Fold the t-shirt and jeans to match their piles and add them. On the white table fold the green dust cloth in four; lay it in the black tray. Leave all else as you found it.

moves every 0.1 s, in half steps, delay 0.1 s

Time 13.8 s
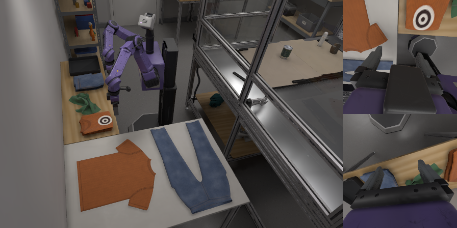C544 R407790637500600500520500402094e399727720 L434772534500600500480500598094e456698613

hold
B500500502
B500500508
B500500518
B500500528
L504500498 B500500537
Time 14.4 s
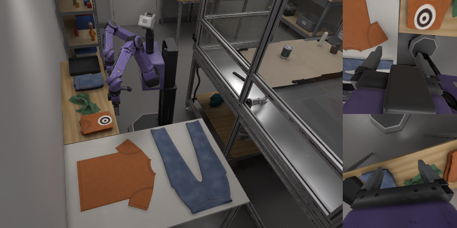C544 R408790635500600500522500403094e398727718 L437772533500600500478500598094e458698612

R501500498 B500500544
R501500498 B500500552
B500500559
B500500566
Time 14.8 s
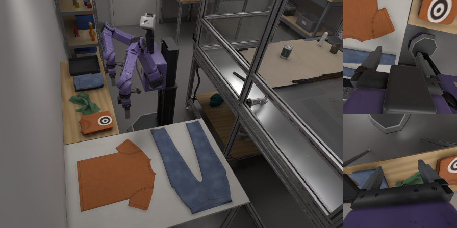C544 R414790624500600500536500407094e391727703 L457772527500600500465500593094e467698608

B500500572
L503500500 B500500577
B500500582
B500500585
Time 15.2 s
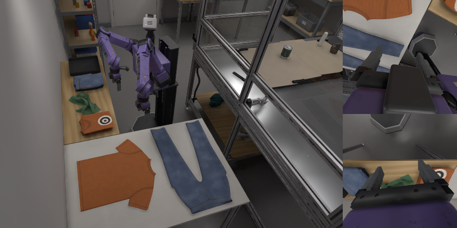C544 R423790611500600500552500414094e388727687 L483772523500600500449500586094e477698605

B500500587
R503500500 B500500588
B500500589
B500500588
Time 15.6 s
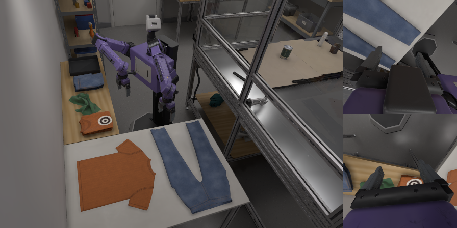C544 R439790596500600500571500429094e387727661 L519772526500600500429500571094e493698604

B500500587
B500500584
B500500581
B500500576
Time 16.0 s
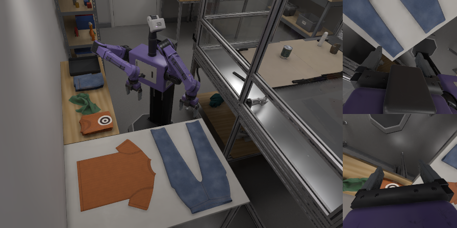C544 R461790585500600500587500451094e394727630 L557772539500600500413500549094e513698607

B500500571
R497498500 B500500565
B500500559
B500500551
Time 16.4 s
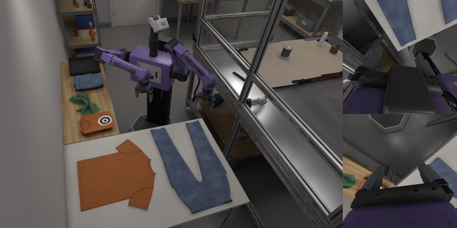C544 R479790581500600500595500469094e403727613 L581772554500600500405500531094e524698613

L498500499 B500500543
B500500534
L497500498 B500500526
B500500516
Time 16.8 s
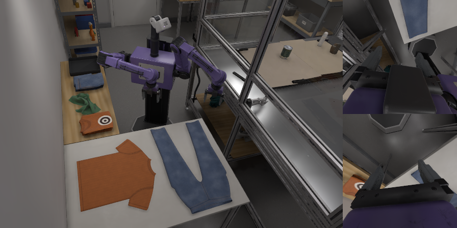C544 R489790580500600500598500481094e409727604 L594773566500600500402500520094e530698617

R497500500 B500500508
hold
hold
L498500499
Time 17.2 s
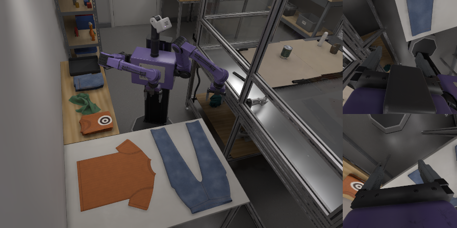C544 R491790580500600500599500483094e410727603 L596772568500600500402500517094e531698617

hold
hold
B502500500
B510500501
L500500500 B523500503
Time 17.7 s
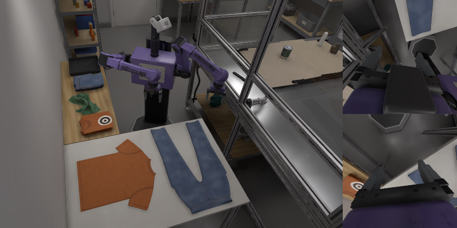C544 R490790580500600500599500483094e410727603 L596773567500600500402500517094e531698617

B536500505
B548500507
B557500508
B564501508
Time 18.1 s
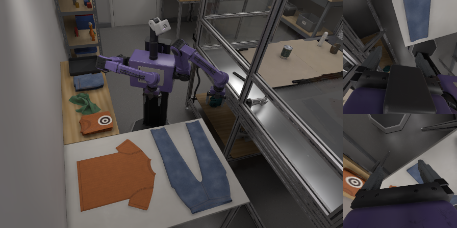C544 R489790565500600500599500484094e408727583 L595772553500600500401500516094e528698599

B567501509
B569501508
B567500507
B564500507
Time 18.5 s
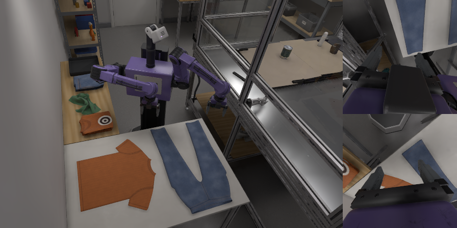C544 R487790537500600500599500487094e406727554 L593773529500600500401500514094e526698573

B557500507
B548500507
B536500505
B524500504
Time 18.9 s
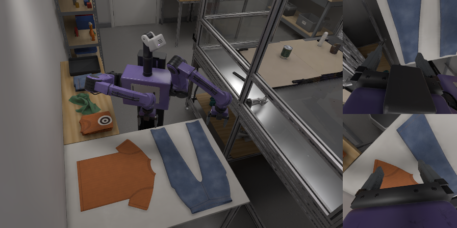C544 R486790517500600500599500488094e404727536 L592773510500600500401500512094e524698557

B512500502
hold
hold
hold
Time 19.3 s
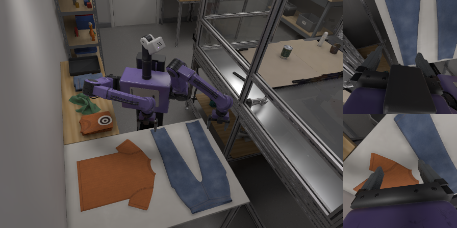C544 R486790511500600500599500489094e404727529 L592773505500600500401500511094e524698550

hold
hold
R480500490499506502497 L473500466497502500497
R461500482497512500500 L445500436496506502493
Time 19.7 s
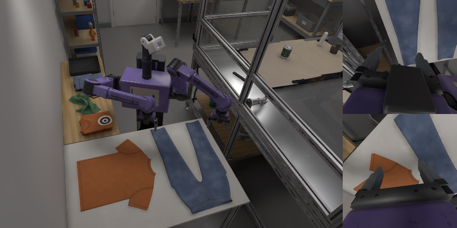C544 R486790511500600500599500489094e404727529 L592773505500600500401500511094e524698550

R446500473496518502497 L421502411494508501500
R439502468497520500493 L415502406494510501496e471516482
R441502469496520502500 L414504411494508501500e472514484
R442502471496520502497 L415506419493508503497e486506495
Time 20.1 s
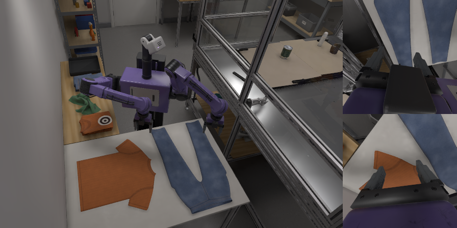C544 R478790507499600498598500481084e398727531 L581773493500600498401500515083e521700549

R444502472495520504500 L416508425493508503500e493502500
R444502472496520502497 L416508432493510503497e498500503
R442502471496520502500 L416508435493510503500e499500502
R442502471496520502496 L414508438493510503496e506496505
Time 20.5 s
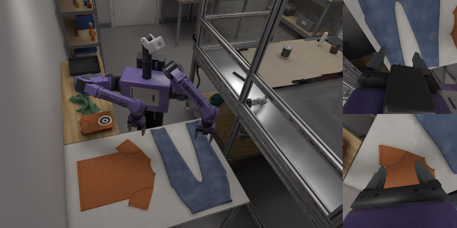C544 R469790502498600496595501469078e391727533 L567774479499600495402500520077e518701547

R441504472496520502500 L413510442493508503500e514494505
R443504473495518504497 L414510448493508503496e513496502
R443506473495518504500 L416512452493508503500e513496499
R443506473496520502497 L417512455493510503497e508498496
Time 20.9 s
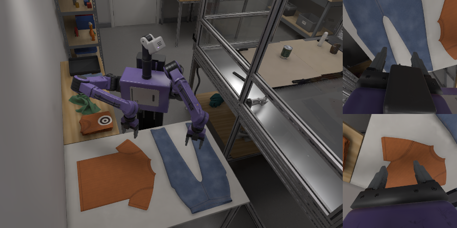C544 R458791497496600494590501457071e384728537 L551776468497600491403499526069e520701548

R443506473496520502500 L419514459493510503500e511498495
R441504472496520502497 L421514463493510503496e509500494
R443504473496520502500 L422514468493508503500e512500494
R443506473496520502496 L423512469493508503497e506502492
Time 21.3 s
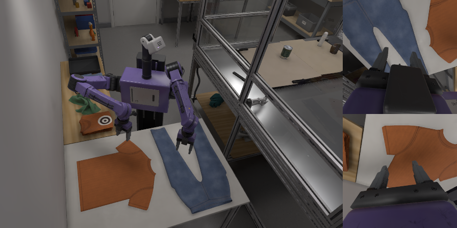C544 R449792493494600492586501448065e380729539 L539778462496599488405500531062e521701547

R443506473496520502500 L424514472493510503500e503504490
R443506473495518504500 L426516473494510501500e505506486
R444506475495518504500 L425518478497514500500
R443508476495518504495 L426518483497516500496
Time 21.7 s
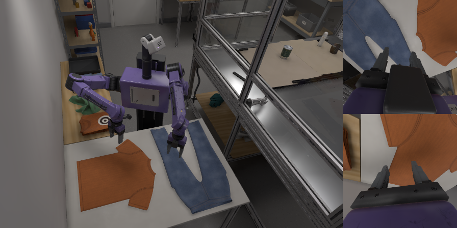C544 R438793488492599490578500438061e375730543 L524781456494599485407500536059e522702544

R445508477498518503500 L424518492499518502500e499508487
R443510476498518503500 L424520499499518502500e507504487
R444512475498516503500 L422522505500518500500e504504491
R444514475498516503495 L422524513500518500495e497504493
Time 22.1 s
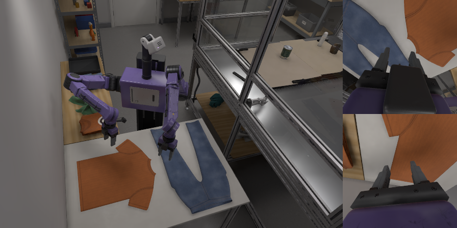C544 R430794484490599490572500431056e372731544 L513784455493599485410500544055e522703543

R443516476498516503500 L420528519500518500500e494504495
R443516476498518503500 L418528525500518500500e498502496
R444518479498518503500 L418530532500518500500e500502497
R445520477496516505495 L417532539500518503495e501500498
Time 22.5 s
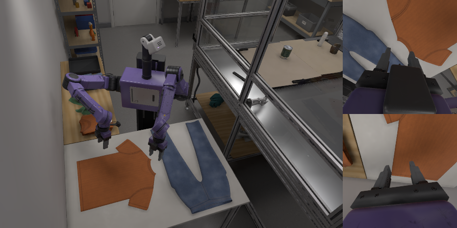C544 R419797479487599490564500423051e369733546 L498789458491599486416501555050e521703542

R445520477496516505500 L416534545500520503500e497500500
R446522476498516503500 L416534551499518502500e497500500
R446522476498518503500 L415536557500518500500e497502498
R445524477498518503495 L414536561500518500496e498504496
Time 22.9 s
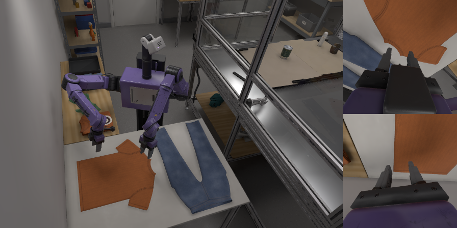C544 R410801475484598489556501417046e367735546 L484795465489598487423500564045e520704542

R444526479498516503500 L413538565500520500500e497506493
R444528479498516503500 L414538571500520500500e492506494
R445528477498516506500 L415540577502518501500e489506495
R446528479496518505495 L416542582502518501495e485508494
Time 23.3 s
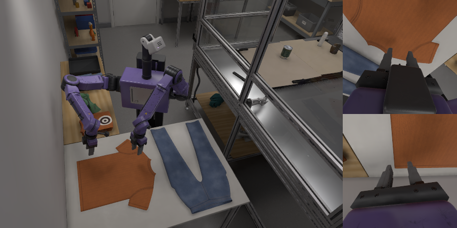C544 R400805471481598490548500412041e366738546 L469801476488599488430501572041e519704541

R446528479496516505500 L417544588502518501500e484512491
R446530479498516503500 L414544591500518500500e482516487
R445528477498516503500 L415544597500518500500e477518488
R447530481498516503500 L419542595500518500500e473520486
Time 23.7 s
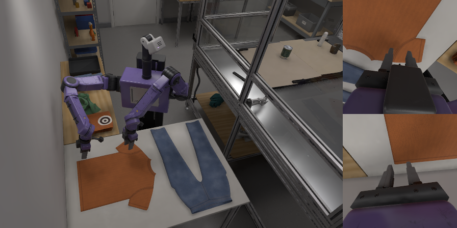C544 R391810468478597491539500408036e366740545 L455809491487599489438500579036e515707539

R462520487498512503500 L444530568e480514490
R479510495499506502497 L471516536500508503497e490508493
R497502498499502502497 L493504510500502503497e501502496
hold
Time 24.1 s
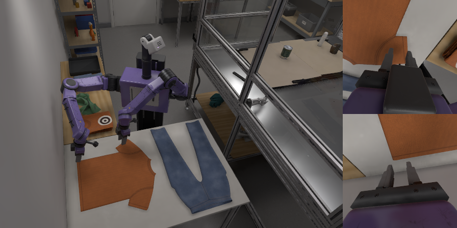C544 R385814466476597492533500406033e365742545 L445813502486599490444501583034e513709538

hold
hold
hold
R500508500503500492500 L504506508504508495500
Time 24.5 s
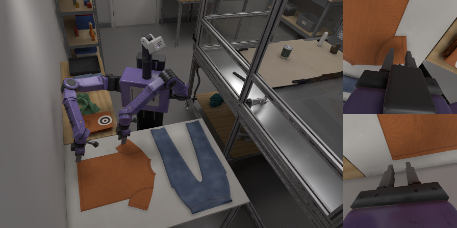C544 R385814465475597491533500405033e365742545 L446813502485598490444500583033e513709538

R502516501505500486500 L509514514504514491500
R502526501507500480500 L513522519507520487500
R503532502506500477500 L512528518507522487500
R503534502506500477500 L510532517507522487500
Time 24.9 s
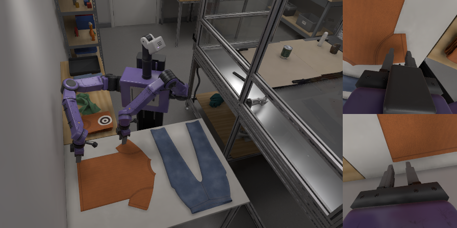C544 R386816466483598494533500405033e364745545 L447816504490599494451500587033e512710536

R503536502506500477500 L509534514507522487500e490528473
R502536501508500479500 L507538510507522487500e493534465
R502540501507500480500 L505540506507520487500e491538464
R500542500505500486500 L503544502504514491500e491538464
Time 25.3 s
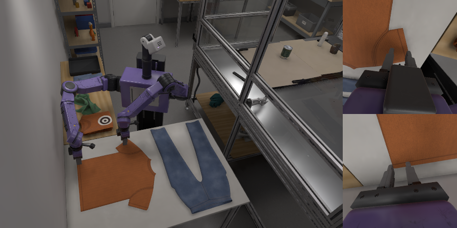C544 R386822466494600498533500405033e363748545 L448821506496600498461500592033e511714532

R500542500 L502544501502508494500e493536468
R502528501 L502534501e498526476
R502514501 L500518500
L500504500
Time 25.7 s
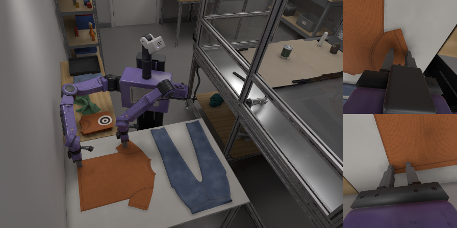C544 R386829466500600500532500405033e363752544 L449829507500600501467500594033e510720526

R500502500
hold
hold
R500502500
R500504500 L500504500
R500506500 L500506500
R500508500 L500508500
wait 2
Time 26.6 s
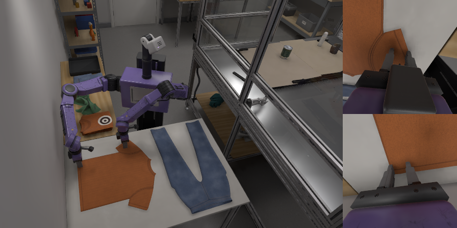C544 R386829466500600500532500405033e363752544 L449829507500600500467500594033e510721526

R500506500502500501494 L500504500500500500494
R500504500502500501490 L500504500500500500490
hold
R500504500501500498497 L501504498500500500497
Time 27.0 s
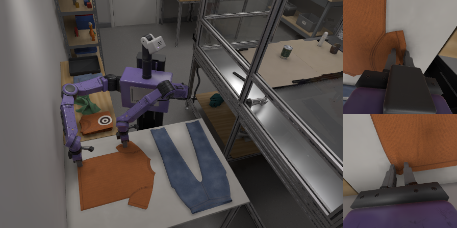C544 R386829466500600500532500405023e363752543 L449829507500600500467500594023e510720526

R497504500 L500502500
R497504500501500498494 L500504500500500500494
hold
hold
